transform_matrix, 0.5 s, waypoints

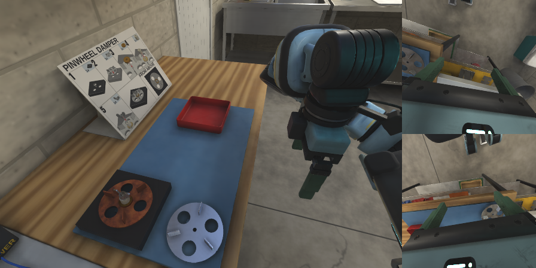R 331 -152 188, 0 0 -100, 0 100 0, 110. L 419 190 168, 0 0 -100, 0 100 0, 110. Base. Camera 453 141 510, 19 -72 -67, -98 -22 -4
right matrix: -1.000 0.001 0.005 0.331 0.001 1.000 0.004 -0.152 -0.005 0.004 -1.000 0.188; gripper: 0.110
left matrix: -1.000 0.000 0.005 0.419 0.000 1.000 0.003 0.190 -0.005 0.003 -1.000 0.168; gripper: 0.110
base: 0.000 0.000 0.000

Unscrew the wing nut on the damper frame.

right matrix: -1.000 0.000 0.000 0.333 0.000 1.000 0.000 -0.150 0.000 0.000 -1.000 0.188
left matrix: -1.000 0.000 0.000 0.422 0.000 1.000 0.000 0.192 0.000 0.000 -1.000 0.166
base: 0.050 0.031 0.117
